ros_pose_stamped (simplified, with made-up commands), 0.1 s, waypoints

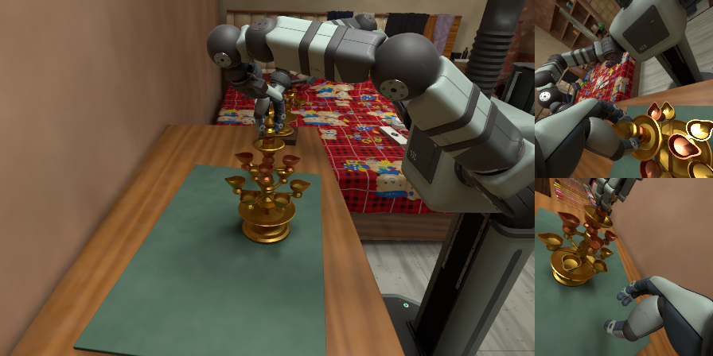R 481 -179 208, -9 12 -99, 84 55 -1, 35, tips 13 16 104, 20 63 105, 5 63 105, -8 34 55. L 492 18 279, 1 0 -100, 71 70 0, 21, tips 13 -23 104, 21 -57 105, 5 -55 105, -9 -36 47. Base. Camera 508 693 547, -2 -87 -50, -100 1 2
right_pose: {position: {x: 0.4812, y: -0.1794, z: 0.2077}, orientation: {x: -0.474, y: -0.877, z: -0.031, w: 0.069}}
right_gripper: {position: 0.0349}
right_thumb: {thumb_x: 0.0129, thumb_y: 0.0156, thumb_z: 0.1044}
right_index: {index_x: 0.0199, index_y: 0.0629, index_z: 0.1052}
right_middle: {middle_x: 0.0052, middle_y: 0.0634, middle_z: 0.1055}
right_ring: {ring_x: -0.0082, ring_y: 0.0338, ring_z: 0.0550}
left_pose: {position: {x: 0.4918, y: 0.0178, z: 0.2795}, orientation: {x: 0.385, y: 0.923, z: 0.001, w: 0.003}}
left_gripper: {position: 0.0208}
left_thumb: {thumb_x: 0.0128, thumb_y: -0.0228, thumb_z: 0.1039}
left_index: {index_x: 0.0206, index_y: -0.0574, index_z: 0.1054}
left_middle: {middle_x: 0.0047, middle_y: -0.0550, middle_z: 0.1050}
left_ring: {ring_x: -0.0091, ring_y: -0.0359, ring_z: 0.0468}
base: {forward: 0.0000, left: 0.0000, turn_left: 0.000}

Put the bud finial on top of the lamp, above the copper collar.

right_pose: {position: {x: 0.4815, y: -0.1779, z: 0.2082}, orientation: {x: -0.474, y: -0.877, z: -0.032, w: 0.074}}
right_gripper: {position: 0.0362}
right_thumb: {thumb_x: 0.0133, thumb_y: 0.0155, thumb_z: 0.1045}
right_index: {index_x: 0.0199, index_y: 0.0624, index_z: 0.1052}
right_middle: {middle_x: 0.0053, middle_y: 0.0633, middle_z: 0.1055}
right_ring: {ring_x: -0.0082, ring_y: 0.0338, ring_z: 0.0551}
left_pose: {position: {x: 0.4927, y: 0.0197, z: 0.2788}, orientation: {x: 0.384, y: 0.923, z: 0.002, w: 0.003}}
left_gripper: {position: 0.0215}
left_thumb: {thumb_x: 0.0127, thumb_y: -0.0219, thumb_z: 0.1040}
left_index: {index_x: 0.0207, index_y: -0.0573, index_z: 0.1054}
left_middle: {middle_x: 0.0052, middle_y: -0.0550, middle_z: 0.1045}
left_ring: {ring_x: -0.0091, ring_y: -0.0359, ring_z: 0.0467}
base: {forward: -0.0003, left: 0.0000, turn_left: 0.000}
